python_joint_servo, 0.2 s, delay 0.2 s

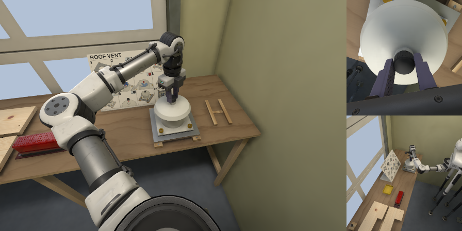R joints -44 96 78 98 -98 -100 82, 750 -49 183, -1 -1 -100, 67 -74 0, 31. Torso joints 663. Base. Camera 249 -7 604, 68 -6 -73, -9 -100 0
arm.servo_j([-0.766, 1.671, 1.370, 1.709, -1.710, -1.752, 1.437])
arm.gripper.move(0.031)
torso.move(0.663)
base.move(0.000, 0.000, 0.000)

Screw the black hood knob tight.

arm.servo_j([-0.773, 1.680, 1.384, 1.716, -1.715, -1.730, 2.335])
arm.gripper.move(0.025)
torso.move(0.665)
